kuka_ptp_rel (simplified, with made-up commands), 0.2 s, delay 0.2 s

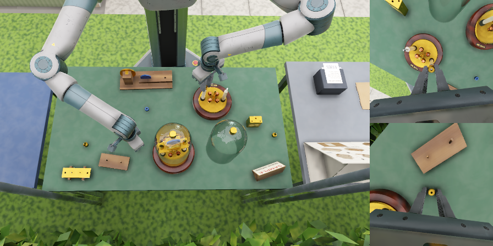R joints 74 37 -91 87 -103 78 -72, 652 -231 14, 0 0 -100, -83 -55 0, 32. L joints 105 29 -113 126 90 -71 128, 472 110 164, 3 2 -100, 55 -83 0, 21. Torso joints 739. Base. Camera 987 -85 1189, -33 8 -94, 14 99 3

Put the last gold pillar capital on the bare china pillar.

R: PTP_REL {A1 -0.07, A2 0.10, A3 -0.01, A4 -0.01, A5 -0.03, A6 -0.08, A7 -0.10}
R: GRIP(0.0)
L: PTP_REL {A1 -0.40, A2 -0.10, A3 -0.13, A4 -0.35, A5 -0.22, A6 0.23, A7 -0.19}
L: GRIP(0.0)
